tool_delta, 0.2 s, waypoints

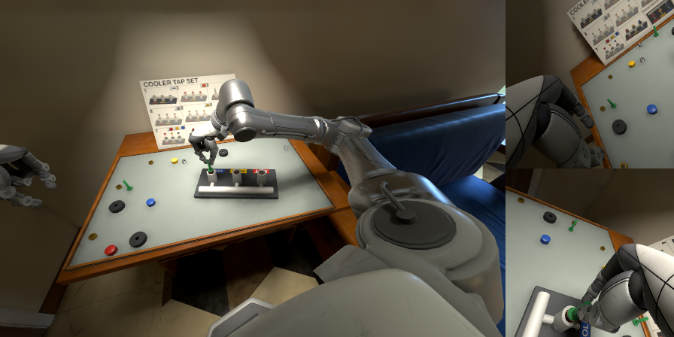R -148 374 418, 0 100 -1, -96 0 28, 0, tips 17 40 134, 18 59 136, 7 49 68, -11 46 60. L -438 282 215, 0 100 0, 24 0 -97, 17, tips 15 -27 134, 17 -75 136, 7 -47 80, -11 -44 71. Base. Camera 508, 0 70 71, 100 0 0

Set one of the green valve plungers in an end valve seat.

R499500508t501512496i502488496m500500500r500499501 L500500500500500500501t500501500i500500500m500500500r500500500 B500500500
